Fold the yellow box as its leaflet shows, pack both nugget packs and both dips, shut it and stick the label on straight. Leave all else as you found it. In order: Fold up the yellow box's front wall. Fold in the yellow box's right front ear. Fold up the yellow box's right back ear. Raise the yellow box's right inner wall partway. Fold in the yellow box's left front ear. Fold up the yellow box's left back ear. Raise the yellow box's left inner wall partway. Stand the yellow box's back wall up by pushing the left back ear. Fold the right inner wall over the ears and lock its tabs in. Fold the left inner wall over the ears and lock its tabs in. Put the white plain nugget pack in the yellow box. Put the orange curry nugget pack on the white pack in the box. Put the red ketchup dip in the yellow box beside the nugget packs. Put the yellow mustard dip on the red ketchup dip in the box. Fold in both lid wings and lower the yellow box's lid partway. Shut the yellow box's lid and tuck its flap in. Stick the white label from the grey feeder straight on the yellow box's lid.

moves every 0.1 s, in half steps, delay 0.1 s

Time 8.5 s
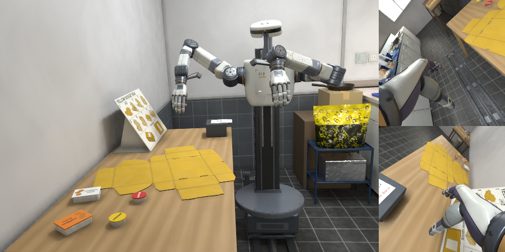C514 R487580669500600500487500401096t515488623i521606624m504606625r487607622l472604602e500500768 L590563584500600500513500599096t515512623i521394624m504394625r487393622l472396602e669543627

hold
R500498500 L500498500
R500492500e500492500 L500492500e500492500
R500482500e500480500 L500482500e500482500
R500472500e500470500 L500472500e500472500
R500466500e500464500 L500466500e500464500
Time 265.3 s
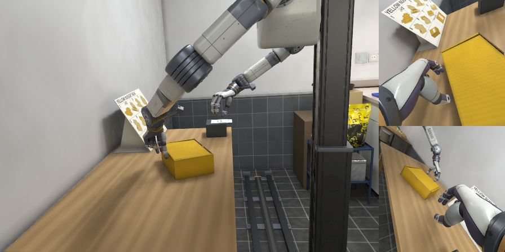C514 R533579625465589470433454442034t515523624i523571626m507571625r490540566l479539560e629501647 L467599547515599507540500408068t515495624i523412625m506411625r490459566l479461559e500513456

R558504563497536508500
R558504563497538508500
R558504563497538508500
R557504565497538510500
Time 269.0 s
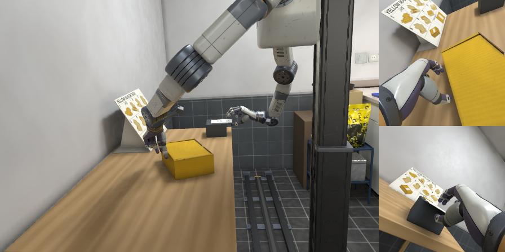C514 R550599667412547509454412505033t515523624i523571626m507571625r490540566l479539560e610534619 L466599547515599507540500408068t515495624i523412625m506411625r490459566l479461559e500513457

Rt500505500i500494500m500495500
Rt500504500i500496500m500495500
Rt500504500i500496500m500495500
Rt500504500i500495500m500495500
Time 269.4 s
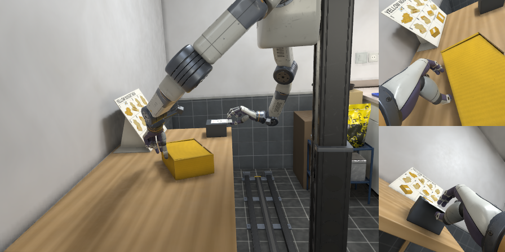C514 R550599667412547509454412505019t515530624i523563625m507563625r490540566l479539560e611534619 L467599547515599507540500408068t515495624i523412625m506411625r490459566l479461559e500513457

Rt500505500i500495500m500495500
Rt500505500i500495500m500495500
Rt500505500i500495500m500495500
Rt500505500i500495500m500495500
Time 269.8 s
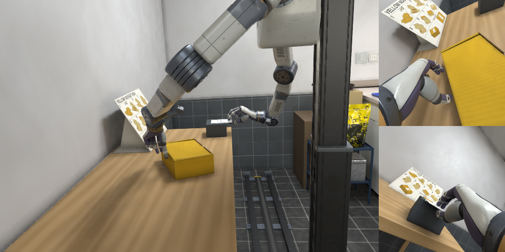C514 R550599667412547509454412505006t515535625i523557626m507557625r490540566l479539560e611534619 L467599547515599507540500408068t515495624i523412625m506411625r490459566l479461559e500513457

Rt500505500i500494500m500495500
Rt500505500m500496500
Rt500504499i499498499m500498499
Rt501509496i499497497m499497497r500500498l500500498
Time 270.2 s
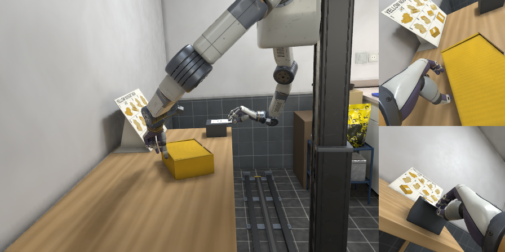C514 R551599667412547509454412505001t515538626i524553626m507553626r490540566l479539560e611534619 L467599547515599507540500408068t515495624i523412625m506411625r490459566l479461559e500513457

Rt501513495i498495497m499495496r500500497
Rt501511496m499494497r500500497l501500497
Rt501509497i499493498r500500497
Rr500500497l501501497
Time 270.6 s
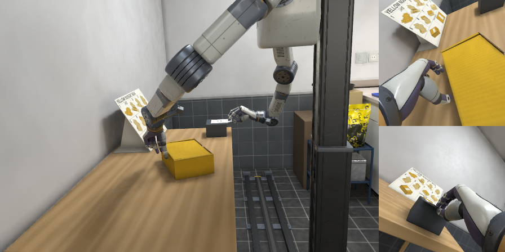C514 R550599667412546509454411505000t515541624i523554625m506554625r490540563l479539557e611534619 L467599547515599507540500408068t515495624i523412625m506411625r490459566l479461559e500513457

Rr500500497
hold
Rr500501497l500500498
R500500500 L500496500t500493500i500505500m500506500
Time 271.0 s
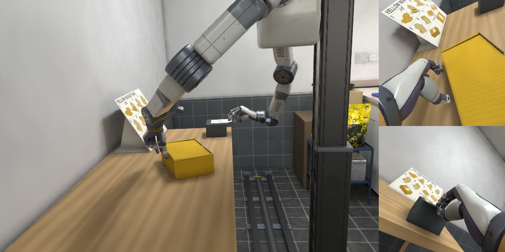C514 R550599667412546509454411505000t515540624i524553626m506554625r490540560l479540554e611534619 L467599547515599507540500408068t515495624i523412625m506411625r490459566l479461559e500513457

R500492500 L500480500500502498500t500487500i500511500m500512500
R500482500r499501498l500501498 L500462498502504498500t500487500i500511500m500512500
R500464500 L501454490502504498500t500489500i500512500m500512500
R502444500 L504458480502504496500t500491500i500511500m500511500
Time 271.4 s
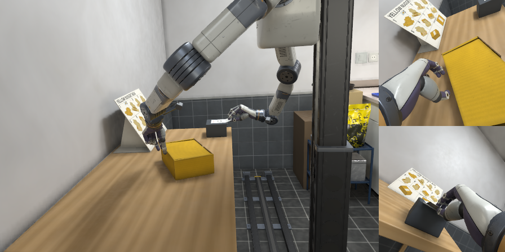C514 R550596667412547509453412505000t515541624i524552625m506553625r490541557l479541552e614534618 L467594546516598507538501408044t515482624i523423626m506424625r490459566l479461559e499511455

R502418496500496500500t501509497i498494498r500502499l500501499e585474467 L507464469t500493500i500505500m500505500
R496402484500492502500 L510472461502504496500t500498500i500504500m500503500
R475420454500490502500 L510478455t500502500i500501500
R456450424500490502500 L508482455502504496500t500497499i500504499m500504499r500500499l500500499
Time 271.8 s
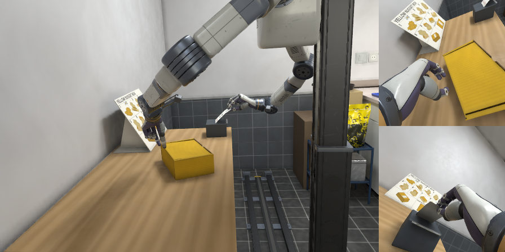C514 R549580665412547506453412503000t515541624i523552625m506552625r490543556l478542551e630529612 L468587540519598508536501407029t515475624i523432626m506432625r490459566l479461559e499508447

R446478405500490502500 L508484455500504496500t500498500i500501500m500501500r500501500l500501500
R444492401500490504500 L508484455502504496500t500497500i500502500m500501500
R446500401498490504500 L510484455502504496500t501493499i500503499m500503499r500500498l500500498
R446500401498490502500 L510488457t500500501i500499500m500499500r500500501l500499500
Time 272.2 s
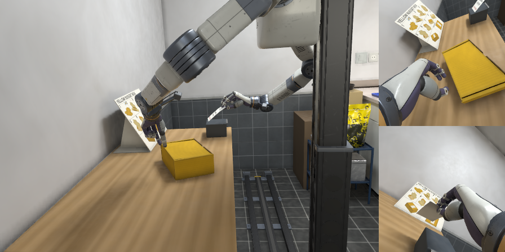C514 R539576645411546500454411500000t515541624i523552625m506552625r490543556l478542551e637527603 L470584530521597508534501406024t515473624i523434625m506434625r490460566l479461559e501505438

R446502401500490502500 L507492473500502498500r500500501l500500501
R444502401500490502500e488516459 Lt500503501
R444502403500488502500e487512473 Le496494500
R444500401500488502500e491508487
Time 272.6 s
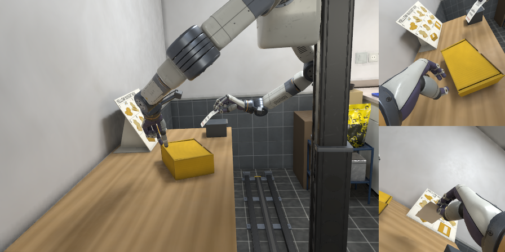C514 R527576624411545493455411497000t515541624i523552625m506552625r490543556l478542551e635530595 L472582526522597508533500405025t515473625i523433625m506433625r490460566l478461560e503503433

R446500403500490500500e490506497
R446502401500490500500e486508499
R448502401500490502500e480510506
R446502401500490502500e474516501
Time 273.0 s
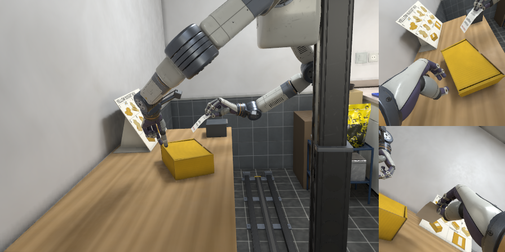C514 R516576603411544487456410494000t515541624i523552625m506552625r490543556l478542551e633532593 L471582526522597508533500405025t515473625i523433625m506433625r490460566l478461560e502502433

R446502403500490500500e470516501
R444500399500488502500e464518504
R446500403498488502500e460520500
R446502403498490500500e456522484
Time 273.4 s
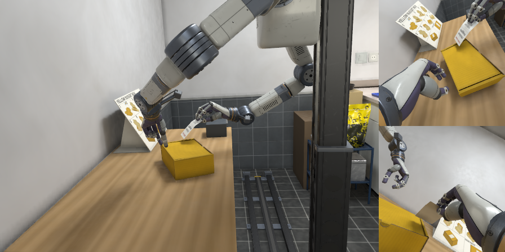C514 R505576582412543480458410490000t515541624i523552625m506552625r490543556l478542551e626535593 L471582526522597508533500405025t515473625i523433625m506433625r490460566l478461560e502502433

R446502401500490500500e453522472
R451500406500490500500e453520468
R468500441
R488500477500496500500
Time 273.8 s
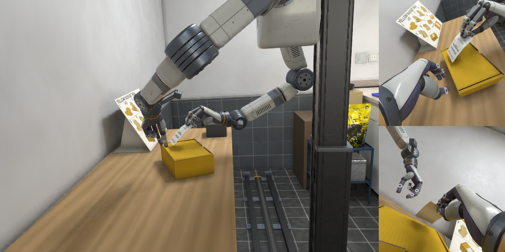C514 R495576563413542474459409488000t515541624i523552625m506552625r490543556l478542551e617540588 L471582526522597508533500405025t515473625i523433625m506433625r490460566l478461560e502502433

L500500500
hold
hold
hold
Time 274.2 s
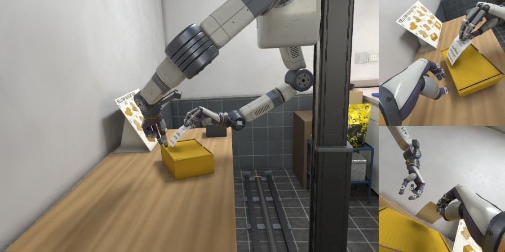C514 R494577562413542473459409488000t515541624i523552625m506552625r490543556l478542551e615540587 L471582526522597508533500405025t515473625i523433625m506433625r490460566l478461560e502502433

hold
L500502498
hold
hold
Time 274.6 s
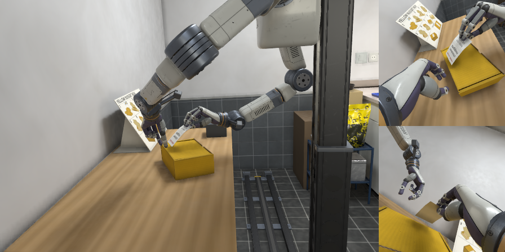C514 R494577561413542473459409488000t515541624i523552625m506552625r490543556l478542551e615540587 L471583525522597508533500405025t515473625i523433625m506433625r490460566l478461560e502502433

Rt500508497i498493497
hold
hold
R500522502498502500500 L507506546498500504500
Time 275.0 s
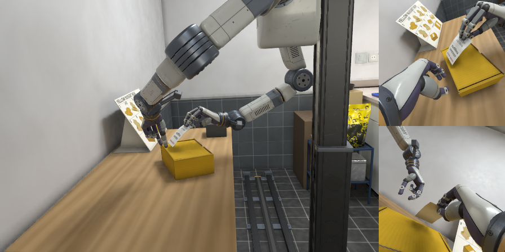C514 R494577562413542473459409488000t515541624i523551625m506552625r490543556l478542551e615540587 L471583525522597508533500405025t515473625i523433625m506433625r490460566l478461560e502502433

R504542504 L511510591497500510500
R513552507 L516514617495500513500
R521554510 L515518613495500513500
R523552508 L524536598497500512500
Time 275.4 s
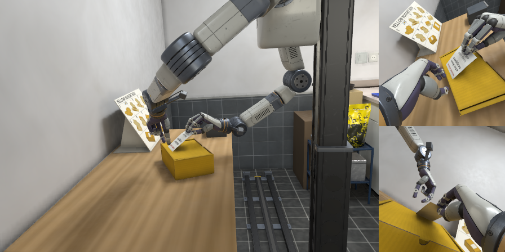C514 R496585562413542474460409489000t515541624i523551625m506552625r490543556l478542551e613541586 L473585543516599505533500405026t515473625i523433625m506433625r490460566l478461560e499506444

R520548504 L528552578497500512500
R510530501 L520554542
R504512500 L507542513500500504500e507516525
L506514501500500502500
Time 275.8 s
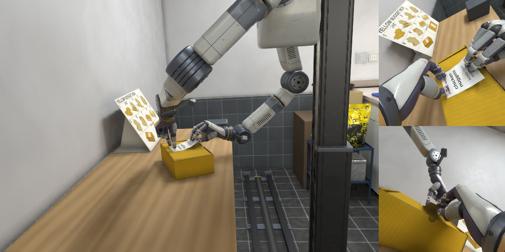C514 R499593563413542474460409489000t515541624i523551625m506552625r490543556l478542551e610542585 L477595556510599504533500405026t515473625i523433625m506433625r490460566l478461560e500514459

L516490500
L537488508
L550496515
L539516512
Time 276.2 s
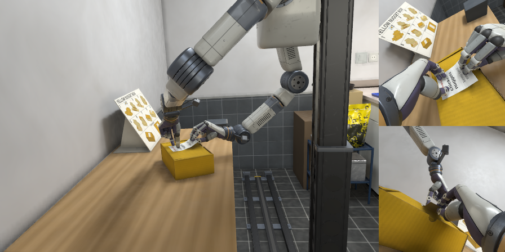C514 R499593563413542474459409489000t514540624i523551625m506552625r490543556l478542551e610542586 L482594558509599504533500405026t516473625i523433625m506433625r490460566l478461560e501515458

L517528504
L502522500
Rt501510497i499495498 Lt499499499
hold
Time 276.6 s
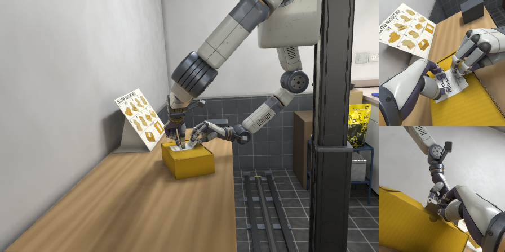C514 R499593563413542474459409489000t514539624i523551625m506552625r490543556l478542551e610542586 L485595559509600504532501405027t516475625i523433625m506434624r490460566l478461560e503517459

Lm501498502
Lt499497500
R498496502t501505498i500498499m500498499 Lt500495499i500502499m500499501
R498490502t500500499i499500500m500499500 Lt500489498i500505499m500502500r500500497l501499498
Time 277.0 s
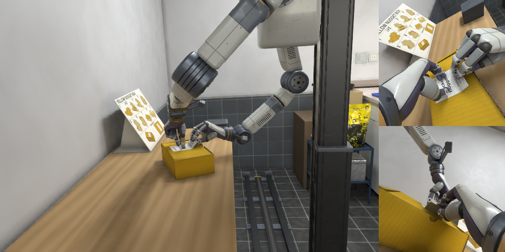C514 R499593563413542474459409489000t514539624i523551625m506552625r490543556l478542551e610542585 L485596560509600504533501405027t516476624i523433625m506435624r490460566l478461560e503518460

R500488502t500498500i500502500m500502500 Lt500485497i499507499m500504499
Rt500497500i500505500m500505500 Lr500500497l501499497
Rt500494499i501511500m500511500r500499502l500499501 Lt500494499i500501500r500500497
Rt500495499i501510501r500497503l501497503 Lt499511503i501493501m500495503r500500502l500500502
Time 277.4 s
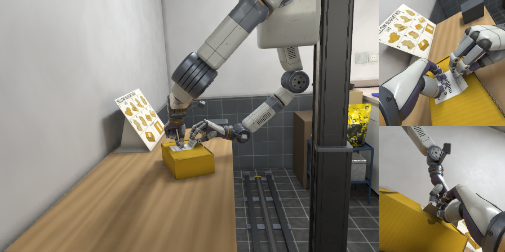C514 R499592563413542474459409489007t515533625i523554625m506555625r490543556l478542551e611542586 L485596560509600505532502405009t516462622i523439624m506437623r490460563l479460557e503518460

Rt500496499r500499505l501498505 Lt499512503i501492502m500494504r500499503l500500502
Rr500499504 Lt499512503i501491502m500493504
Ri500501500m500501501l500500502 Lt499511502m500493504r500500502l500501501
Rt501502500r500500502l500500502 Lt500511501m500492503
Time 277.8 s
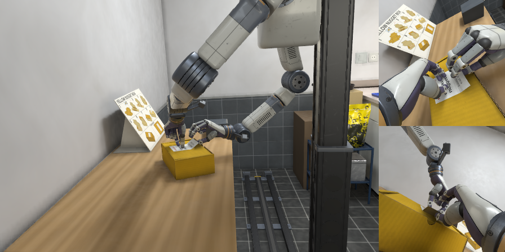C514 R499591563413542474460409489021t514526624i524563626m506563625r490541561l479539556e611542586 L485596560509600505532502405019t515468623i524432626m506436624r490459565l479460559e503518460

Rt501503499r500500502 Lt500511502m500492504
Rr500500502 Lt500511502m500491504
R506500501r500500502l500500502 Lm500490504
R512500503t501503500r500500502 Li500502499
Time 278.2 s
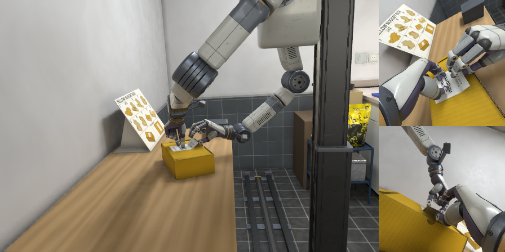C514 R499591563413542474460409489021t515527624i523563626m506563626r490541563l478539557e611542586 L485596560509600505532502405025t515472624i524430626m506436624r490460566l479461559e503518460

R519500506t501505500r500500502 Lt500509501i500503499m501489504
R521498508l501500501 Lm501489504
R525498510t501507499 Lm501489504
R527498509 Lm500489504
